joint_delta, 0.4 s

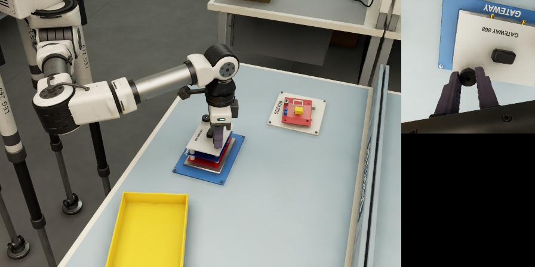R joints 45 93 -80 102 -85 99 -162, 737 49 97, 0 0 -100, -63 77 0, 22. Torso joints 618. Base. Camera 1214 -689 837, -45 63 -63, 81 59 1

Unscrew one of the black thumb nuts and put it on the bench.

R473495479402479486510478 B500500500
